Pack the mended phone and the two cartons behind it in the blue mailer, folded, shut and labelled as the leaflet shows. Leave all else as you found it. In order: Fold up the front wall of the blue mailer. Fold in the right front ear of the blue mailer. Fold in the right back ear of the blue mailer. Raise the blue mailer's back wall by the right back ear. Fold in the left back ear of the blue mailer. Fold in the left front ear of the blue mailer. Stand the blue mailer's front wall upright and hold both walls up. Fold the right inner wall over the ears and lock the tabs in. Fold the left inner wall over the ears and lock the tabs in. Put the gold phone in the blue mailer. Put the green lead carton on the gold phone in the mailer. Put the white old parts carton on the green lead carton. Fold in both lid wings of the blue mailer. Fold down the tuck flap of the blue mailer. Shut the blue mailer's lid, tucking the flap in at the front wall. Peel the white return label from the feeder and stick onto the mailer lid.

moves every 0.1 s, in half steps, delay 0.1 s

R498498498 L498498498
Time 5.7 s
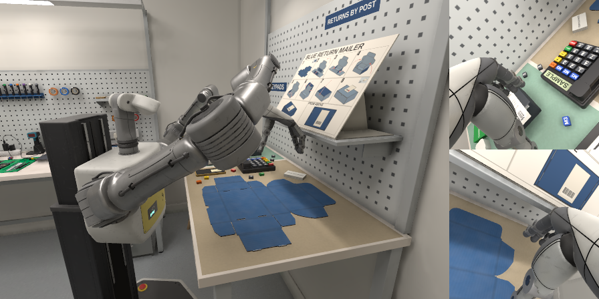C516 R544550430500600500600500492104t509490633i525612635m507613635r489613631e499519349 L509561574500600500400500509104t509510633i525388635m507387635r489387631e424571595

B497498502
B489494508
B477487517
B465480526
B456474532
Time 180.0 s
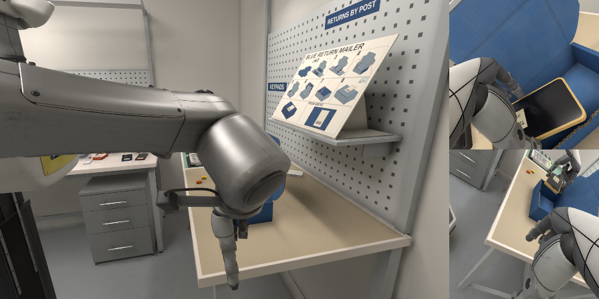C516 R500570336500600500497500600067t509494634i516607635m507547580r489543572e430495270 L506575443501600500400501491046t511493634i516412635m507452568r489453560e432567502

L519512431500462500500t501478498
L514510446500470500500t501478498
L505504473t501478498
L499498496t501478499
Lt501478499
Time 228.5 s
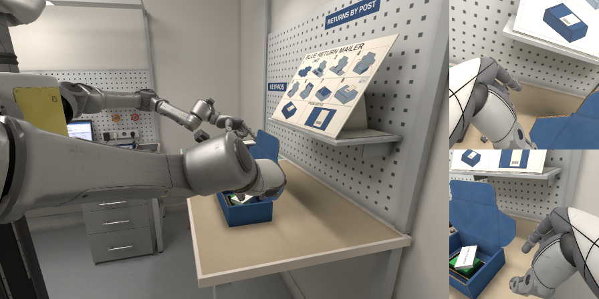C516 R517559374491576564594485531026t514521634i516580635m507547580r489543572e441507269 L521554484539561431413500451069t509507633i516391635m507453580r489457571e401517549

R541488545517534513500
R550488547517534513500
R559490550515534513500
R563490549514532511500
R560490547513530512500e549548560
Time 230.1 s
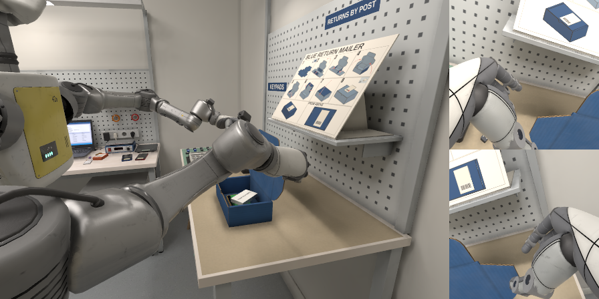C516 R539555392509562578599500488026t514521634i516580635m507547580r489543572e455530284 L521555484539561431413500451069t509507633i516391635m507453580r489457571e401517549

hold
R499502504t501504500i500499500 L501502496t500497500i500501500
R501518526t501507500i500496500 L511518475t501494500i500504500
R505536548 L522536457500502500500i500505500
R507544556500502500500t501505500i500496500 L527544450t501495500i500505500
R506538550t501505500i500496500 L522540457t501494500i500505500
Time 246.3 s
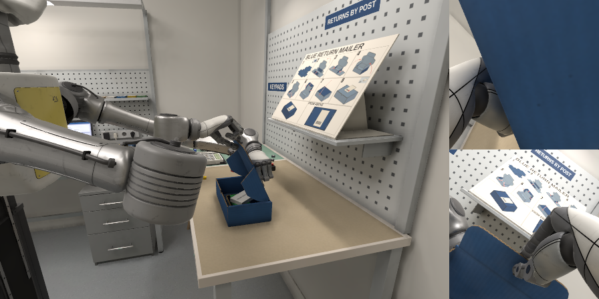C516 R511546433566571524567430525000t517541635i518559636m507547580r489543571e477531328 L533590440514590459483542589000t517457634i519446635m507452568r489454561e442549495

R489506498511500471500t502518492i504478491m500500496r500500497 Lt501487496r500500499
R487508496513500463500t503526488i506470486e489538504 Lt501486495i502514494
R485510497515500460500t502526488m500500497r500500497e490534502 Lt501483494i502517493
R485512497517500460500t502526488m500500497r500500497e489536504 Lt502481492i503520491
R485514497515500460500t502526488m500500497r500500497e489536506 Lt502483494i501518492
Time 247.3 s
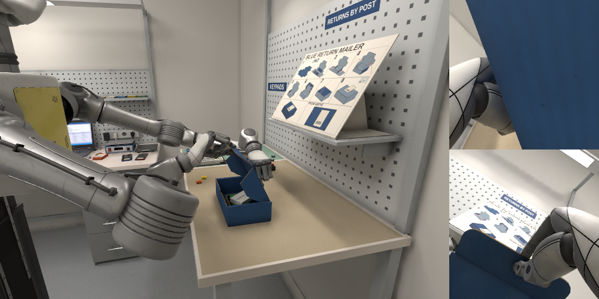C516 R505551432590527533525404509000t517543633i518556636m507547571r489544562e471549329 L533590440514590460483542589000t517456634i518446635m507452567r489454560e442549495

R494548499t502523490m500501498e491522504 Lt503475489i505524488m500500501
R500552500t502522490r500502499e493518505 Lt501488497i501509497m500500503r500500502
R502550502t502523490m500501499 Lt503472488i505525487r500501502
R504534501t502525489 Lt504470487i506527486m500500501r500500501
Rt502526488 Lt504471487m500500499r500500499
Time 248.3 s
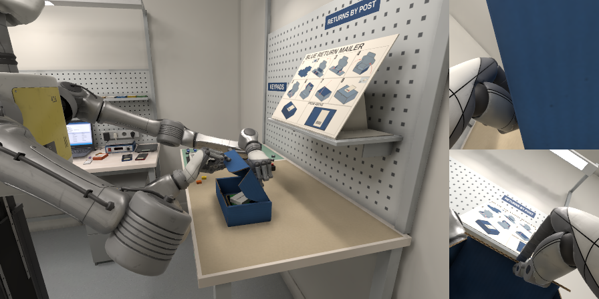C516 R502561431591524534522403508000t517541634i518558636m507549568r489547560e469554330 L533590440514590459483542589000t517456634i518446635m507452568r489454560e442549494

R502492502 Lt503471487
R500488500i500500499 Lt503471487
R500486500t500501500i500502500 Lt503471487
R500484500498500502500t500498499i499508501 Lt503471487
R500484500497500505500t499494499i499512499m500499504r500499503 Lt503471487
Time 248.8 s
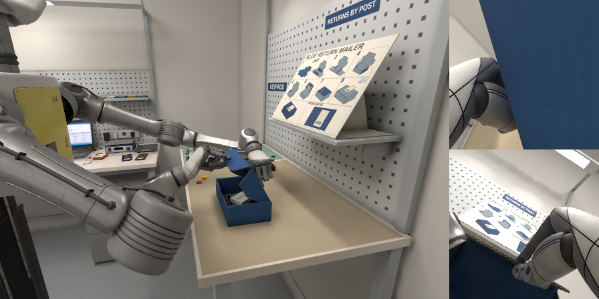C516 R502559432591526534524403509000t516538634i518558636m507549568r489547560e470553329 L533590440514590459483542589000t517456634i518446635m507452568r488453560e442549495

R502484500t498491500i498516497m500498507r500499505 Lt503471487
R500484500499500504500t498490500i498523496m500497505r500499506 Lt503471487
R496482499499500504500t498490500i499522496m500500505r500499506e506486499 Lt505476489i505524488m500499499r500500499
R475480495496500511500t498490500i500510500m500501505r500499505e504490497 Lt503484493i503515493m500499497r500499498
R453478491493500518500t498489500i501501502m500501505r500498504e502494498 Lt501494497i501506498r500499498
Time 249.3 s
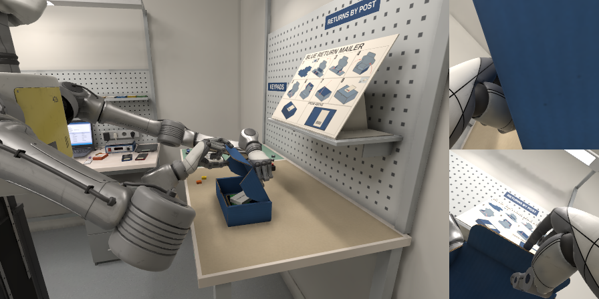C516 R501555431589532533530405511028t514523634i515588633m507547577r489545569e471550329 L533590440514590459483542589000t518455634i519445635m507451566r488453559e442549495

R449476492491500526500t499493500i501497503e502496500 Lt500498498i500502499m501500500r501500500
R462474493488500531500t500497500e505490503 Lt502490496i501511496m500501504r501501503
R479474496486500533500i500498500m500500501e507482505 Lt504480492i504521491r500501504
R491474498487500535500t500501500e509476506 Lt506473488i505528486r500501502
R496474501487502535500e514474507 Lt505476490i505524488
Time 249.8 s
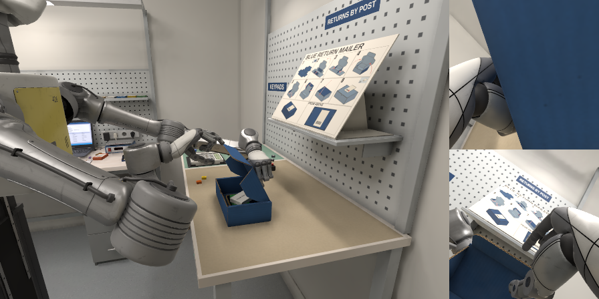C516 R493550430576558528555419520032t513517634i516584635m507547580r489543571e472547329 L533590440514590459483542589000t518455633i518446635m507452569r489454562e442549495

R498474502487500535500e514470511 Lt505474489i505526487m500500499r500500499
R503476504487500535500e514468511 Lt506473488i506527486
R509480502487500535500e512468510
R513484504487502535500e513468512 Lt503472488i505528486
R517488505487502535500e513466512 Lt503472488
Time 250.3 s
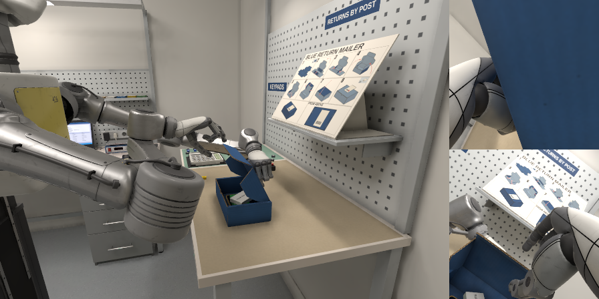C516 R494547430553582520577443528032t513517634i516584635m507547580r489543571e476539332 L533590440514590459483542589000t518455634i518445635m507452568r489454561e442549495

R522490508487502537500 Lt505477489i505524488m500499498r500499498
R529492511487502537500 Lt503486494i503516493m500499497
R533496512487502535500 Lt501495497i501506497r500499498
R535498511487500535500 Lm500500501r500500501
R535498511489500535500 Lt503485494i496515493m500501504r500501503
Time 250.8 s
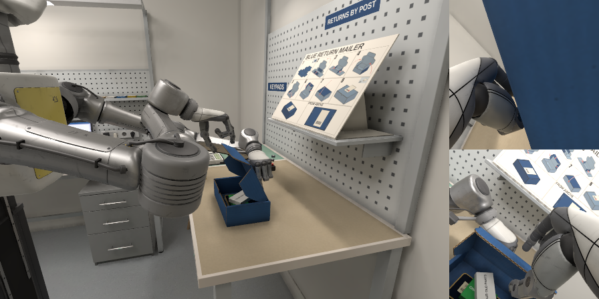C516 R501546433524597508591475532032t513517634i516584635m507547580r489543571e478531337 L533590440514590459483542589000t518455633i520444635m507451566r489453559e442549495

R535498511489502535500e509468525 Lt505475489i503527487
R537498511487502535500 Lt505474488i501527486m500500501r500500501
R537498511487502535500 Lt505475489r500500499
R535500511489502535500 Li504528486m500500499
R533500510490502533500 Li505527486
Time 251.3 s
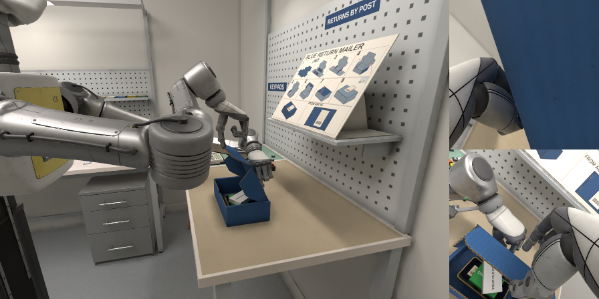C516 R509547435491600497594510532032t513517634i516584635m507547580r489543571e480523345 L533590440514590459483542589000t518454634i518445635m507451568r489454561e442549495

R519500504494502520500 Lt504482492i504520491m500499497r500499498
R504498501497500507500 Lt502491496i502510496m500499497r500499498
R498498498500500500500 Lt500499499i501501500r500499498
Lt500499499m500501502r500501502
R498500498 Lm500502505r500502504
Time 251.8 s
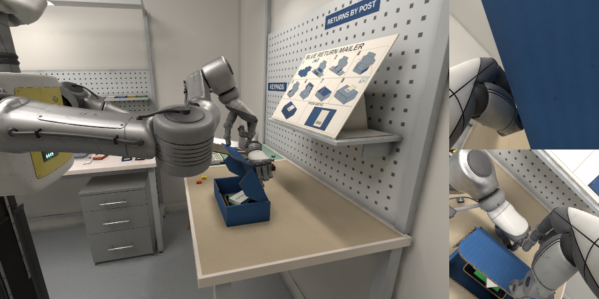C516 R511547436481598494593520531032t513517634i516584635m507547580r489543571e481521348 L533590440514590459483542589000t517457634i519444636m507451566r489453559e442549495

R500514500 Lt500498499m500501506r500502505
R500528500502498498500 Lm500501504
R494538499501496496500 Lm500500503r500500502
R487538496502498491500 Li500502499
R483536495504500489500 Lm500500501r500500501
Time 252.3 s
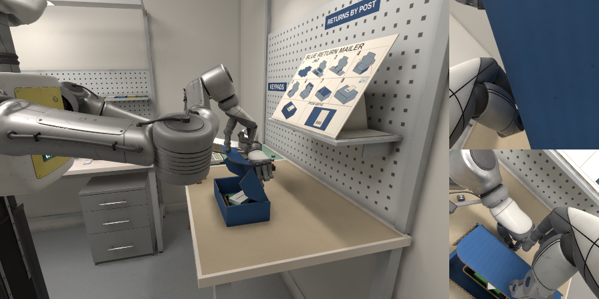C516 R511554436485599494593516533032t513517634i516584635m507547580r489543571e480526346 L533590440514590459483542589000t517457633i519444636m507452573r489455564e442549495

R483538495506500487500
R485538495508500478500
R487538494510500469500
R487538494512500467500
R489538496512500467500e486542468
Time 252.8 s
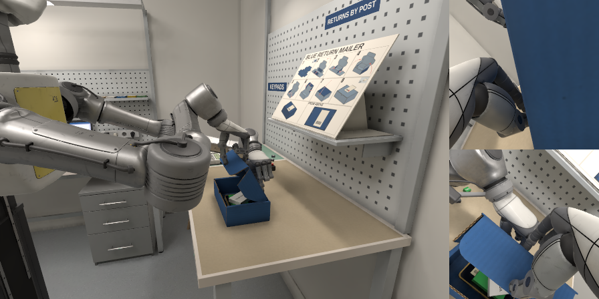C516 R508563436505600501594495533033t513517634i516584635m507547580r489543571e477536340 L533590440514590459483542589000t517457633i519444636m507452573r489455565e442549495

R491538496511500473500t500503500i500497500
R493542497508498478500t501508499i501493499m500500497r500501498
R494544499507500482500t501508499r500500497
R494544499507500482500t500507500m500500496r500500497 Lt502490496i502511496
R493546497506500480500t500506500i500499501m500500497r500500497 Lt504481493i503519492m500500499r500500499
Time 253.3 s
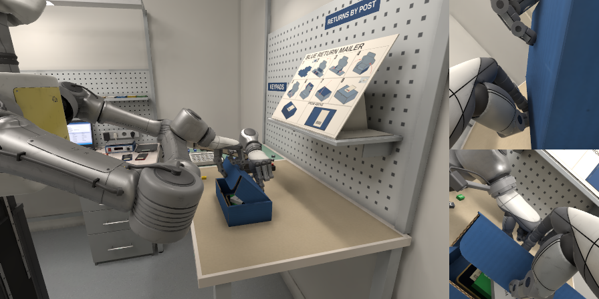C516 R507572435525597509591474532030t513517634i517579634m507547575r489543568e473546335 L533590440514590460483542589000t517456633i519445635m507452573r489455565e442549495

R491546496508500478500t500505500i500501501m500500497r500500497 Lt505477491i504524489m500500497r500500498
R483542495508500480500t500503500i499502501m500500498r500501498 Lt505474489i505526487r500499497
R478536494507500482500i500501500m499500500e481534487 Lt506473488i506527486m500500497
R483524497t500502500m500500502r500500501 Lm500499498r500499498
Rt500502500i500499500m500500503r500500502 Lm500499498
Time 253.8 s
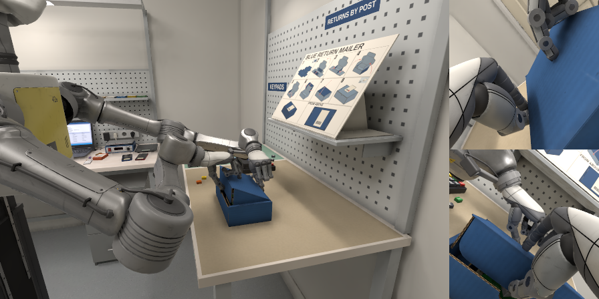C516 R504581435539591514586458530034t513516634i516585635m507547574r489544566e469555332 L533590440514590459483542589000t518455633i518445635m507452569r489454561e442549495

Ri500497500m500500503
Rt501508499i501492499m500500501 Lt503472488i506528486r500500499
Rt501509499m500500498r500500498 Lt506474488i506527486
R502500498499500504500t501509499 Lt504483493i504519492m500499497r500499498
R502498498495500515500t501508499 Lt501492496i502510496r500499498
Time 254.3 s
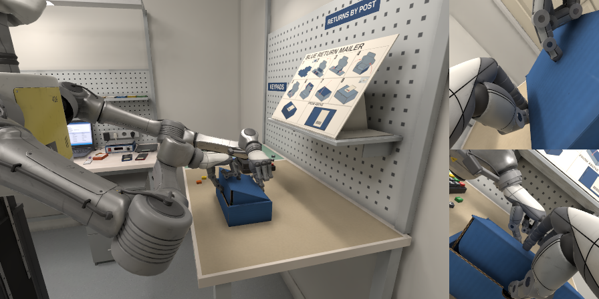C516 R504581435538592513587460530033t513516634i516584635m507547574r489544565e469555332 L533590440514590459483542589000t518455634i518445636m507451566r489453559e442549495

R499498496489500527500t501508499 Lt500499499i501502499r500499498
R497498496487500535500t501507499i501493500 Lt500499499m500501503r500501502
R497498496487500537500t500506500 Lt500499499i501502500m500502505r500502504
R499502496487500535500t500506500m500500499e516470517 Lm500501505r500502505
R499508496488500533500t500506499i500491499r500501499 Lm500501504r500501504
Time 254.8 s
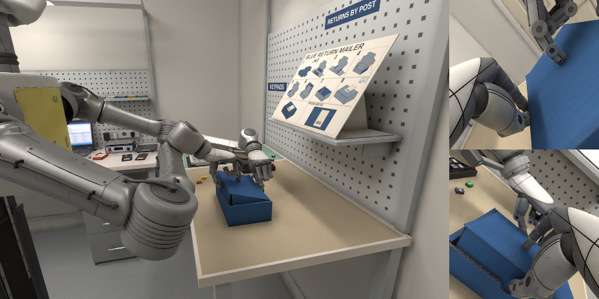C516 R503581434512599504594487533031t513519634i517586635m507547573r489544565e472549335 L533590440514590459483542589000t517457633i519443636m507452570r489455562e442549495

R498512498490500531500t500507499i500489499m500501498r500501498
R496516499491500526500t500507499m500501497r500501497 Lm500500502
R498516498493500518500t500504500i501494500 Lt502489496i501511495
R498514498496500509500t499494501i500505501m500499508r500498508 Lt502488496i501513495m500500498r500500499
Rt499493501i500508501m500498509r500497508 Lt503486496i502513495m500500497r500499497
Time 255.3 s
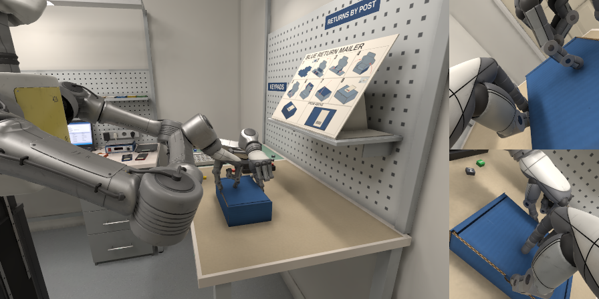C516 R502584433494600498594507533025t514521634i517578635m507547576r489544567e473547338 L533590440514590459483542589000t518456633i518445635m507452572r489455564e442549495

Rt499494500m500500508r500499507 Lt503482494i503517493m500500497
Ri499509501 Lt504480492i503521490m500499498r500499498
Ri499509501 Lt503486495i503516494m500499498r500499498
R500500500i499510500 Lt502488496i502513495m500499498
Ri499511500
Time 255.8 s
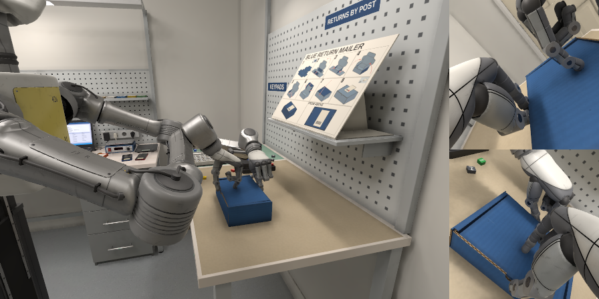C516 R502584433494600498594507533030t513518634i516582635m507547581r489543571e473546338 L533590440514590459483543589000t518455633i524446636m507451568r489453560e442549495

Ri499510500 Lt501492498i496508497
L496498501t501492498i501506498m500501502r500501502
Lt501491498i501505498m500501504r500502504
Ri500505500 Lt501493498i500504499m500501505r500502504
Ri500504501 Lt501497499i499500500m500501504r500501504
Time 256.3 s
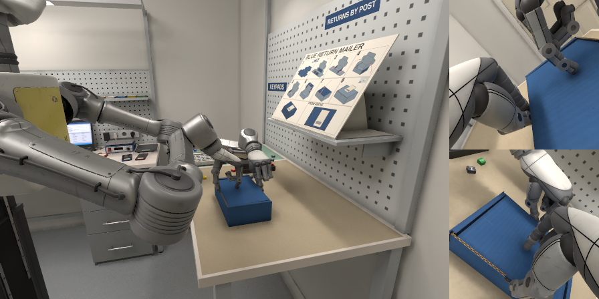C516 R502584433493600498594507533033t513517634i516586635m507547581r489543571e474546338 L533590440514590459483542589000t517458635i518446635m507452572r489455564e442549495

R500508500 Lt501498499i500498500m500501505r500501504
R500510500i500503501 L500498500t501496499i501501500m500500504r500501504
Li501502499m500500502r500500501
Li500502499
Ri500503500 Lt501495498i500504498m500500499
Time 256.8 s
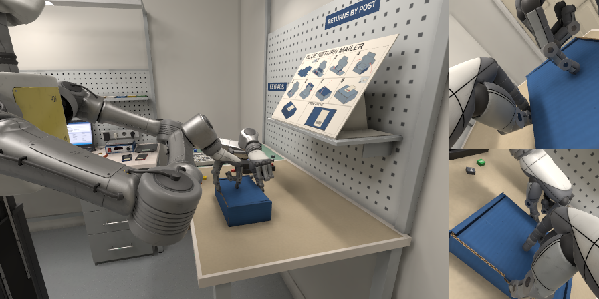C516 R502584434494600498594506533033t513517634i516585636m507547581r489543571e473547338 L533590440514590459483542589000t517456634i519444636m507453576r489456567e442549494

Lm500500498r500500499
R498510498
R498506498i500501500 L498496498t501497499i501504499r500500499
R501484496498496502500t500504500i500496500 L502474502t499503500i500498501m500500501
R504458491500492502500 L509448504t497516501i498484502m500500503r500500503
R511452484502480500500i500495500 L511430514500496500500t496526500i498475500m500500505r500501505
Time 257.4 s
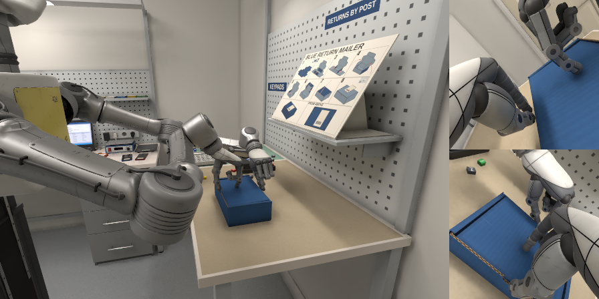C516 R503581433494600498593507536028t514520634i516582635m507547581r489543571e474545337 L535586441514590459483542589000t517461634i518438637m507453576r489456567e443546495

R519468472502470498500i501497500m500500499 L507430527500492498500i498476499m500500504
R524482467502464498500t500510498i501489498m500500497r500500498 L498452560497482496500i499487498
R524490467502462500500t500501500i500499500m499500500r499500500 L487478590495474495500
R524492469502462500500t500503500i500497500m500500501r499500500 L479496610495468495500t500501500
R524492469502462500500t499496501i499504501r500500501 L477498613495468495500
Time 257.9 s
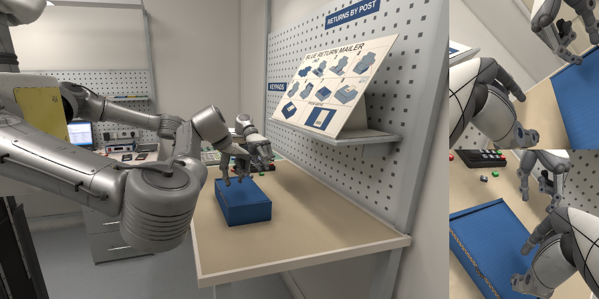C516 R509576425496600497578505562021t514524634i517577635m507547580r489543571e474539324 L535576458523589461469545584032t513482634i516416635m507453580r489457571e434546512

R524492467502462500500 L477498611495468495500
R526494464502462500500e497472462 L479498608495468497500i500501500
R528494464504462497500i500501500e497470466 L479498608495466497500t500499500
R526492466504462497500 L481498608495468495500
R524492467502462500500 L481498608495468495500
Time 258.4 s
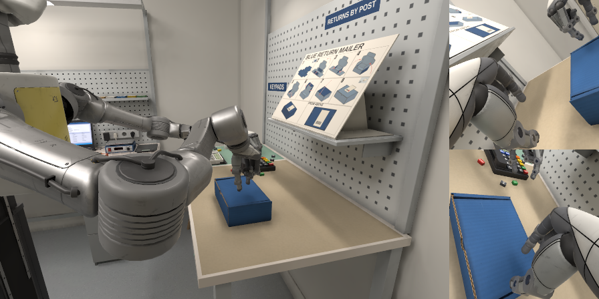C516 R516575417498600498552503585025t514522634i516579635m507547580r489543571e473532314 L530575487537586466448550569031t513482634i516417635m507453580r489457571e416550530

R524492467502462500500 L480498606495468495500
R526494466502464500500 L480498606497466495500
R526494466502464500500 L480498606497468495500
R526492464502462498500 L480498606495468497500
R526492464502462498500 L480498606495468497500e460510516
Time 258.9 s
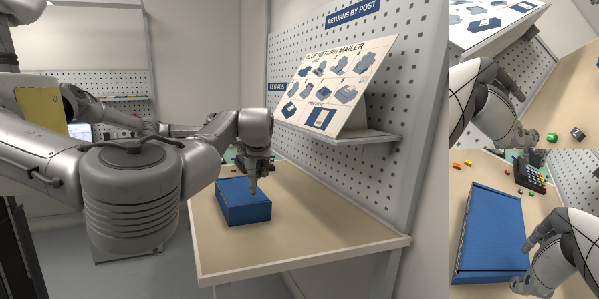C516 R523573409499600499521501598025t514522634i516579635m507547580r489543571e472527310 L526575516549583475432555549031t513482634i516417635m507453580r489457571e401551539

R524492467502462498500 L480496606497466495500
R522492469502464500500 L482496605497466495500
R514496479502476500500 L482498605497466495500
R504496491500490500500 L482498604497468495500
R499498496 L480496606497468495500
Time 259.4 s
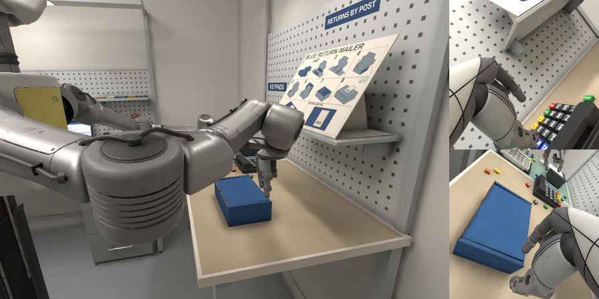C516 R528572403500600500497500600025t514522634i516579635m507547580r489543571e473525312 L522575545558580488423559526031t513482634i516417635m507453580r489457571e391553543

L482496605497466495500
L482496605497466496500
L484496603497466496500
L482496604497466495500
L481498602497466495500
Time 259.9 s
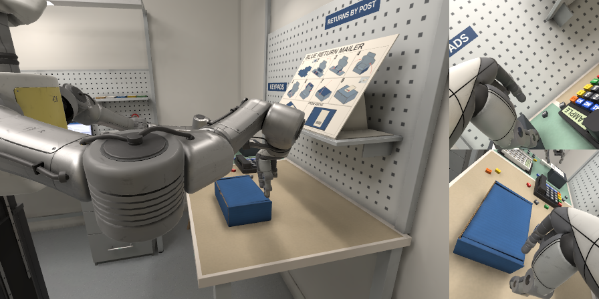C516 R528572403500600500497500600025t514522634i516579635m507547580r489543571e474525312 L518574576563578504422563498031t513482634i516417635m507453580r489457571e387552545

L484496593497470496500
L489494578497476496500
L493496546500484498500
hold
hold
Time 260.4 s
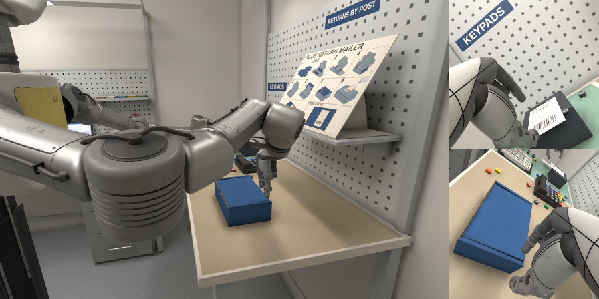C516 R528572403500600500497500600025t514522634i516579635m507547580r489543571e474525312 L516574591563577512425564485031t513482634i516417635m507453580r489457571e388552544

hold
hold
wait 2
L499496494
hold
hold
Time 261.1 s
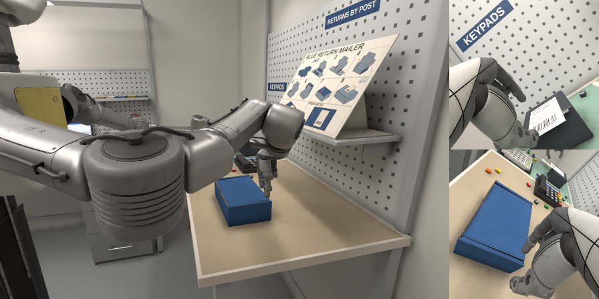C516 R528572403500600500497500600025t514522634i516579635m507547580r489543571e474525312 L516574590563577513425564485031t513482634i516417635m507453580r489457571e388552545

hold
L508514500
L518530500500498500500
L524534499
L522528500
L521524502
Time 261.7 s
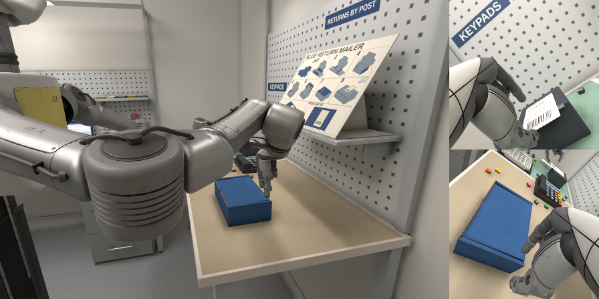C516 R528572403500600500497500600025t514522634i516579635m507547580r489543571e474525312 L520580591563577513425564485031t513482634i516417635m507453580r489457571e396556539

L516522501
L510512498
hold
hold
hold
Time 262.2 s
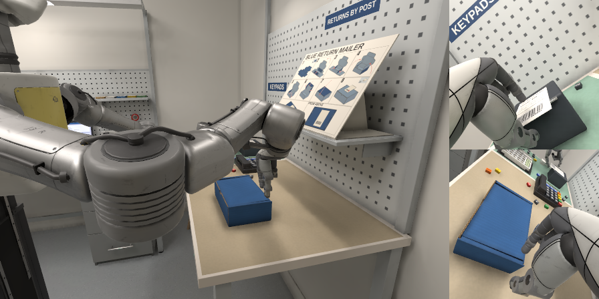C516 R528572403500600500497500600025t514522634i516579635m507547580r489543571e474525312 L523584591563577513425564485031t513482634i516417635m507453580r489457571e401557536

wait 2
Lt500498500i500503500
L500496498t500496500i500505500
Li500505500
Lt500496500i500505500
Lt500497500i500505500
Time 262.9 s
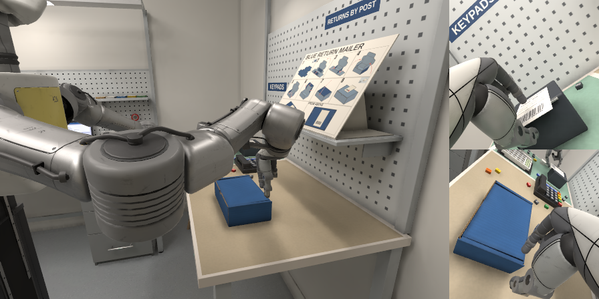C516 R528572403500600500497500600025t514522634i516579635m507547580r489543571e473525312 L524584592563577513425564485025t514478634i516421635m507453580r489457571e402557536

Lt500497500i500505500
Lt500496500i500505500
Lt501496500i500505500
Lt501496500i500505500
Lt500496500i500505500
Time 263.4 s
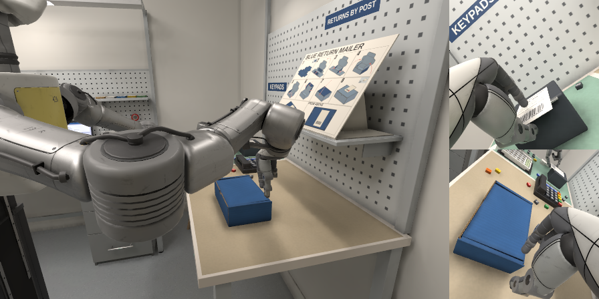C516 R528572403500600500497500600025t514522634i516579635m507547580r489543571e474525312 L524584592563577513425564485016t515473634i516429635m507453580r489457571e402557536

Lt500496500i500505500
Lt501496500i501505500
Lt501496500i501505500
Lt501496500i501505500
Lt500496500i500505500
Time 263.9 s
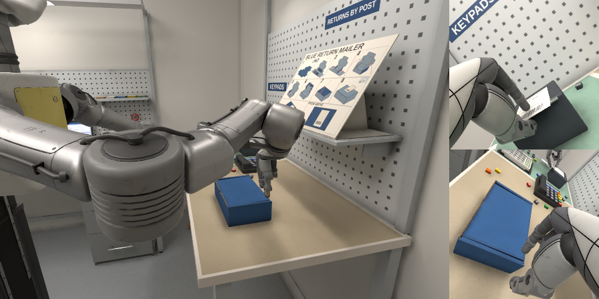C516 R528572403500600500497500600025t514522634i516579635m507547580r489543571e474525312 L524584592563577513425564485006t516467634i517437636m507453580r489457571e402557536

Lt500496500i500505500
Lt501496500i501506500
Lt501496500i500501499
Lt501495500i500500499
Lt501495500
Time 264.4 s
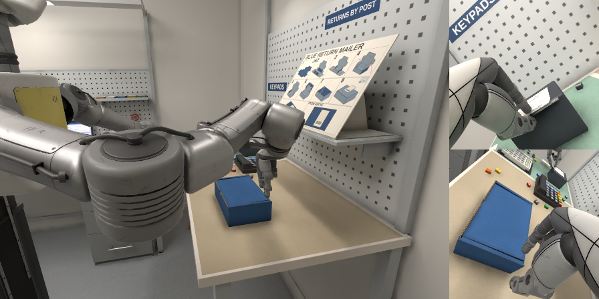C516 R528572403500600500497500600025t514522634i516579635m507547580r489543571e474525312 L523584592563577513425564485000t516462635i517440636m507453580r489457571e402557536

Lt500496499i501506499
Lt501489496i503516495m500500498r500499498
Lt501482492i504523490m500500496r500500497
Lt501481492i504525488r500500497
Lt501484494m500500497r500500497
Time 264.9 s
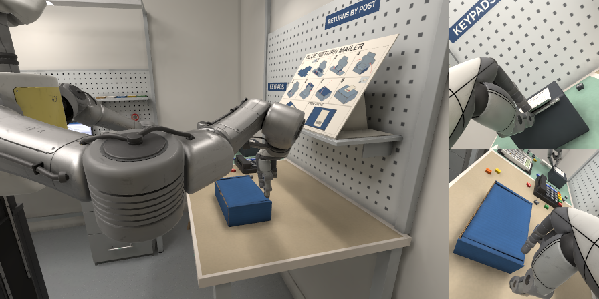C516 R528572403500600500497500600025t514522634i516579635m507547580r489543571e474525312 L524583592563576513425565485000t518456633i519442636m507453576r489456568e402556536

Lt501485494i503523490m500500497r500500497
Lt501485494m500500497r500500497
L499500494t501485494m500500497r500499497
Lt500485494m500500497r500499497
Lt501484494i505523489m500500497r500499497
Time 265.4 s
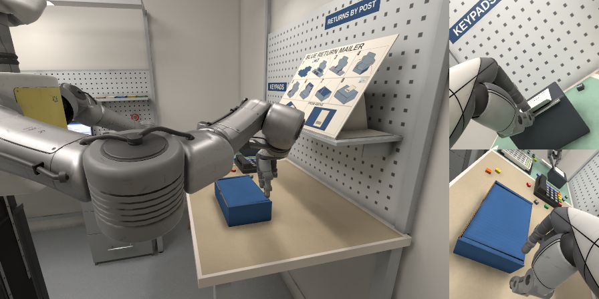C516 R528572403500600500497500600025t514522634i516579635m507547580r489543571e474525312 L524583592563576513425565485000t518456633i518443635m507453572r489455563e402556536

Lt501484494m500500497
Lt500484494m500499498r500499498
Lt500484493i504522489m500499498
L499500494t500484493r500499499
Lt500484493m500499499
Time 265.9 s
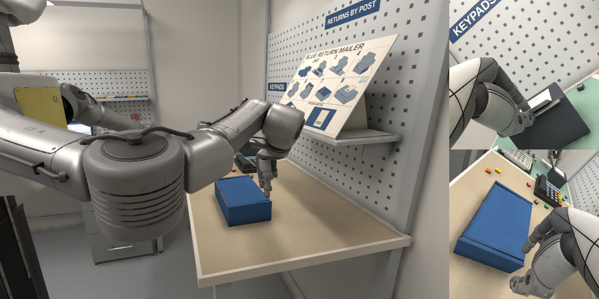C516 R528572403500600500497500600025t514522634i516579635m507547580r489543571e474525312 L524583592563576513425565485000t518456633i518443635m507452568r489454561e402556536

L499500494t500485494
Lt500485494
L499500494t500485494
Lt500485494
Lt500485494
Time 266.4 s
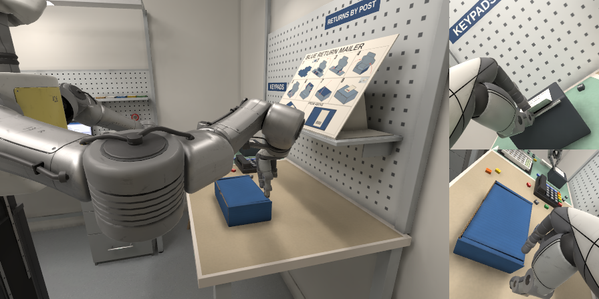C516 R528572403500600500497500600025t514522634i516579635m507547580r489543571e474525312 L524583592563576513425565484000t518456633i519444635m507451568r489454560e402556536

Lt500485494
Lt500485494
L501494496t500485494
L507484496t500485494
L512470498t500485494
